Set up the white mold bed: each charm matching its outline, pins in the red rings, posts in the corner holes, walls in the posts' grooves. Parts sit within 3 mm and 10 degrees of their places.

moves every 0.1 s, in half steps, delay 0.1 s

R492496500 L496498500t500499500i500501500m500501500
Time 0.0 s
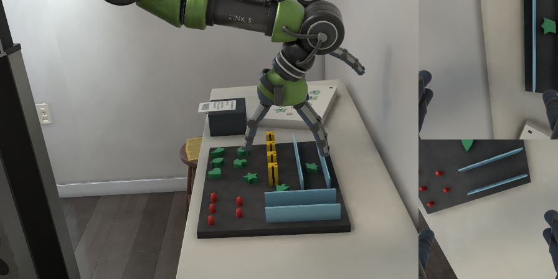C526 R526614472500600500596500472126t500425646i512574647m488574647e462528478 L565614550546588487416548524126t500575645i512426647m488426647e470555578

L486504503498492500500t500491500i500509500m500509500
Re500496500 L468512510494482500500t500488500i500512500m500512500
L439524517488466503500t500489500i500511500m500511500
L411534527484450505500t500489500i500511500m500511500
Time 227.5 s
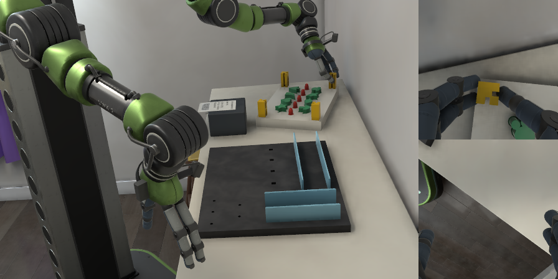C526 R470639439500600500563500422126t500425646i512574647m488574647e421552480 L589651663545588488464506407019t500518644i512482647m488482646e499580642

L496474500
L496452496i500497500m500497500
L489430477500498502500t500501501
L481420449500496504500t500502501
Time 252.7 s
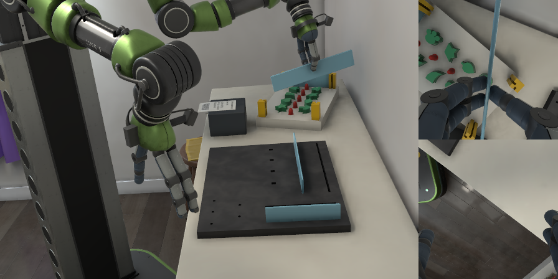C526 R470614439500600500563500422126t500425646i512574647m488574647e421527480 L565624617515599508521505402000t500507644i512493646m488492646e468577612

L545500548493420520500
L541502548495420514500
L535506548497418510500
L529510546498420506500
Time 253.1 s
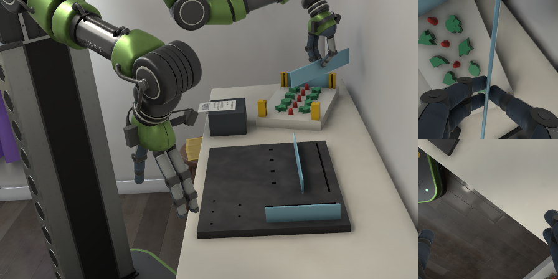C526 R470614439500600500563500422126t500425646i512574647m488574647e421527480 L574624625497600506566507426000t500507644i512493646m488492646e479573615

L520526539500428502500
L512542527500440500500
L503552516502462500500
L498552508
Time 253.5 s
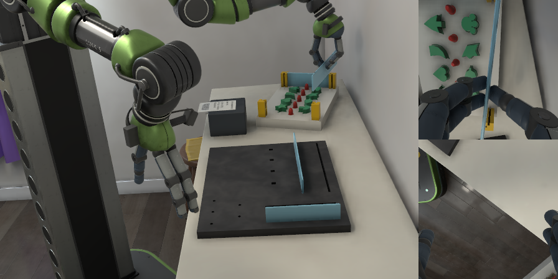C526 R470614439500600500563500422126t500425646i512574647m488574647e421527480 L578630632492600503590509458000t500507644i512493646m488492646e482572617

L498536502
L498518500500498498500
hold
L496498500
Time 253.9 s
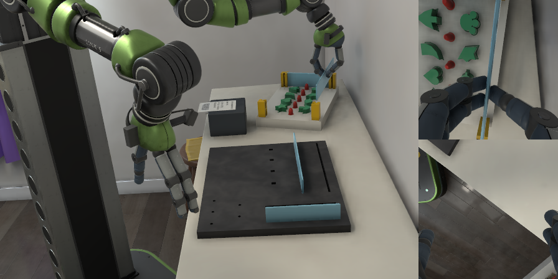C526 R470614439500600500563500422126t500425646i512574647m488574647e421527480 L578636632492600504592509463000t500507644i512493646m488492646e482572616

hold
hold
hold
hold
L496496500
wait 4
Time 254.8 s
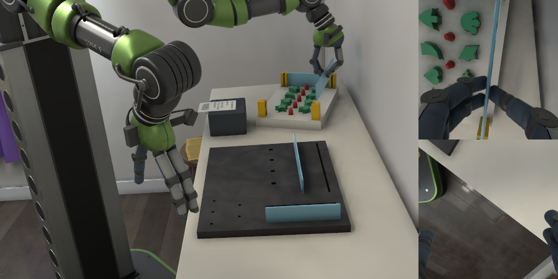C526 R470614439500600500563500422126t500425646i512574647m488574647e421527480 L577636632492600503592508463000t500507644i512493646m488492646e481572616

L496498500500500502500
L494500502
L494504502
L496508502498498500500
L496508500
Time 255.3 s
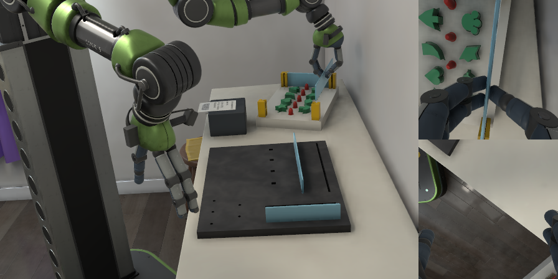C526 R470614439500600500563500422126t500425646i512574647m488574647e421527480 L577636632491600503592509463000t500507644i512493646m488492646e482572617

L494504500
L496502500500500500500
L500502500
L500506500
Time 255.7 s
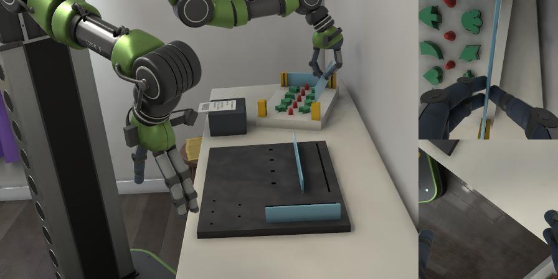C526 R470614439500600500563500422126t500425646i512574647m488574647e421527480 L577638632491600502593509463000t500507644i512493646m488492646e482572617

L498508500t500480490i500520489m500520490
L496506500
hold
L496500500
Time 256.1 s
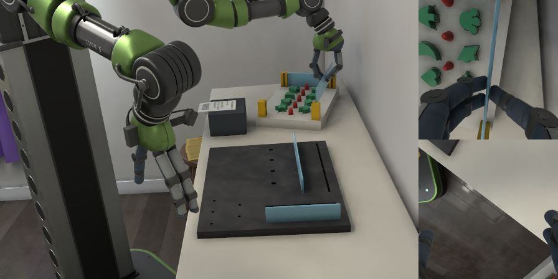C526 R470614439500600500563500422126t500425646i512574647m488574647e421527480 L577639632491600503593509463000t500508645i512493646m488493646e482572617

hold
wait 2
L498512500
L498528500
L498540500
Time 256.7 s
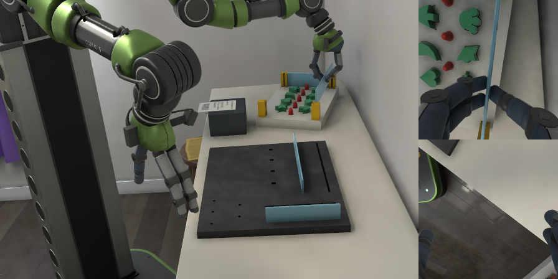C526 R470614439500600500563500422126t500425646i512574647m488574647e421527480 L577640632491600503593509463000t500508645i512493646m488493646e482572617

L498542500
L496538500
L496532500
L496520500498500498500
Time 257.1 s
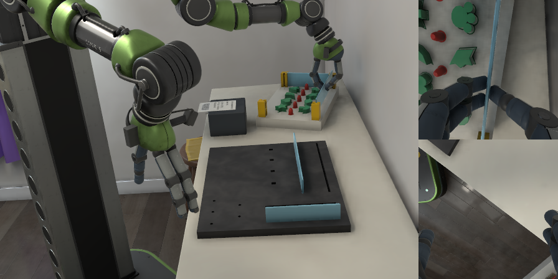C526 R470614439500600500563500422126t500425646i512574647m488574647e421527480 L577647632491600503593509463000t500508645i512493646m488493646e484571617

hold
hold
hold
hold
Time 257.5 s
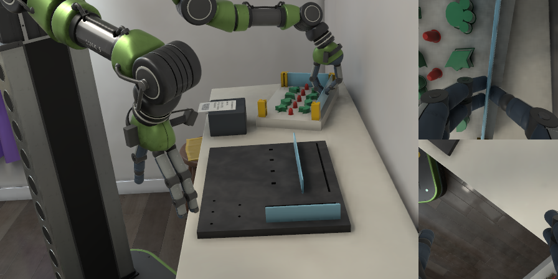C526 R470614439500600500563500422126t500425646i512574647m488574647e421527480 L577650632492600502593508463000t500508645i512493646m488493646e484571617

hold
L498498500t500489495i500511495m500510495
L498496500t500501500i500501500m500501500
Lt500502500i500499500m500499500
L498494500t500502500i500497500m500497500
Lt500502500i500497500m500497500
L498492500
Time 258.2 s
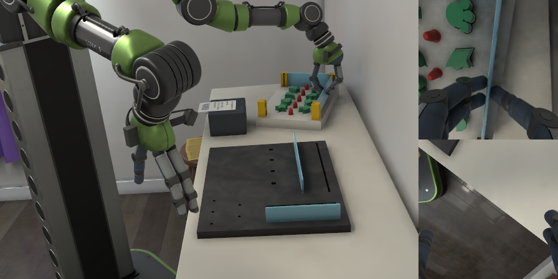C526 R470614439500600500563500422126t500425646i512574647m488574647e421527480 L577650632492600502593508463003t500510645i512491646m488490646e484571617

L496476500t500502500
L496458496502502500500t500502500i500498500m500499500
L488444467504510498500t500502500m500498500
L478442431506518496500t500504500i500496500m500496500
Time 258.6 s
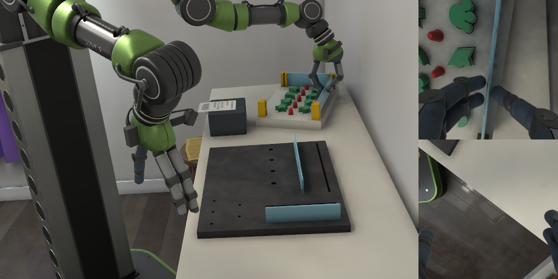C526 R470614439500600500563500422126t500425646i512574647m488574647e421527480 L577647632492600502593508463007t500512645i512489646m488488646e483571617

L468458392508526494500
L460476366510532493500
L456492350512536491500
L453500344511536489500
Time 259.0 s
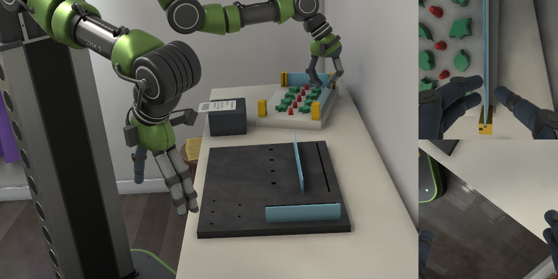C526 R470614439500600500563500422126t500425646i512574647m488574647e421527480 L573639617495600507587508452014t500516645i512485646m488485646e474575611

L453504344509536489500
L453504346507536490500
L453504346507538490500
L453506344507538488500
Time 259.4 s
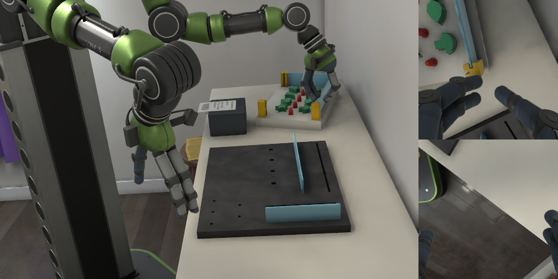C526 R470614439500600500563500422126t500425646i512574647m488574647e421527480 L566640591504599514575507435015t500516645i512485646m488485646e464578605

L453506344507536488500
L453506344505536488500
L453504344505536488500
L453506346503538488500
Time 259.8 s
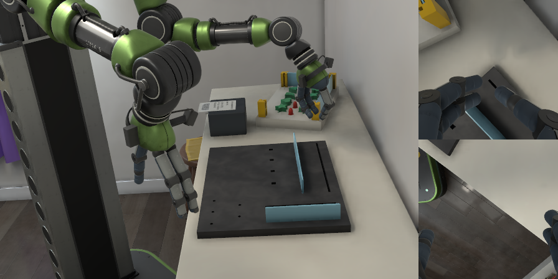C526 R470614439500600500563500422126t500425646i512574647m488574647e421527480 L558641565514598517560506420015t500516645i512485646m488485646e459579601

L453506346503538486500
L455506346501536486500
L455504346501536486500
L453504346501536486500
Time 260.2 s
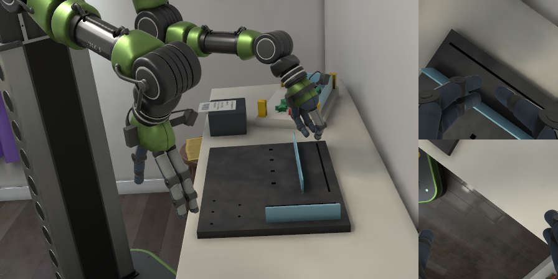C526 R470614439500600500563500422126t500425646i512574647m488574647e421527480 L551642539525596516542504409015t500516645i512485646m488485646e459578596

L453504346501538486500
L453506346499538486500
L453506346499538486500
L454508350497536486500
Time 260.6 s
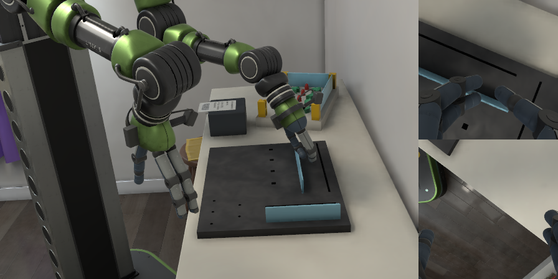C526 R470614439500600500563500422126t500425646i512574647m488574647e421527480 L544643513536593511522503402015t500516645i512485646m488485646e462576587

R494496504 L458514358497534486500
L461520374497530488500
L471524405497526490500
L478526437498518494500
